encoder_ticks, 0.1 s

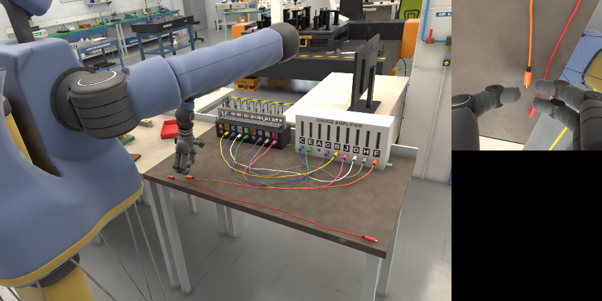R joints 96 22 -118 124 -57 -9 -7, 531 19 47, -3 14 -99, -97 -25 -1, 18, tips 0 -20 158, 15 20 160, -15 20 160. Torso joints 790. Base. Camera -346 -898 779, 70 55 -47, 57 -81 -10
3138,2294,710,3459,1395,1945,1969,18,0,-20,158,15,20,160,-15,20,160,790,0,0,2048

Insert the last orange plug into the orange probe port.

3112,2308,693,3447,1407,1921,1936,10,0,-14,156,15,15,158,-15,15,158,790,0,0,2048
